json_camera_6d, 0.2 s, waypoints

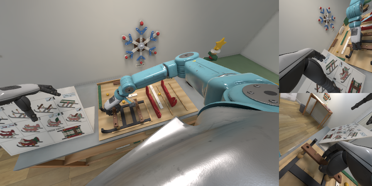R -152 116 569, 0 62 79, -96 22 -18, 19, tips 16 31 123, 24 65 125, 6 65 124. L -379 49 379, 1 61 79, -18 78 -60, 96, tips 15 12 123, 21 -106 124, 4 -106 125. Base. Head -35 52. Camera 624, 0 -62 -79
{"right": {"position": [-0.152, 0.116, 0.569], "rotation": [0.283, 0.756, -0.590, -0.959, 0.221, -0.176], "gripper": 0.019, "thumb": [0.016, 0.031, 0.123], "index": [0.024, 0.065, 0.125], "middle": [0.006, 0.065, 0.124]}, "left": {"position": [-0.379, 0.049, 0.379], "rotation": [0.984, 0.139, -0.115, -0.180, 0.778, -0.602], "gripper": 0.096, "thumb": [0.015, 0.012, 0.123], "index": [0.021, -0.106, 0.124], "middle": [0.004, -0.106, 0.125]}, "base": [0.000, 0.000, 0.000], "head": [-0.608, 0.907]}

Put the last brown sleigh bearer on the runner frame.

{"right": {"position": [-0.150, 0.117, 0.571], "rotation": [0.316, 0.748, -0.584, -0.949, 0.247, -0.197], "gripper": 0.004, "thumb": [0.016, 0.042, 0.120], "index": [0.023, 0.061, 0.123], "middle": [0.006, 0.059, 0.122]}, "left": {"position": [-0.379, 0.049, 0.379], "rotation": [0.984, 0.139, -0.115, -0.180, 0.778, -0.602], "gripper": 0.096, "thumb": [0.015, 0.012, 0.123], "index": [0.021, -0.106, 0.124], "middle": [0.004, -0.106, 0.125]}, "base": [0.000, 0.000, 0.000], "head": [-0.607, 0.907]}
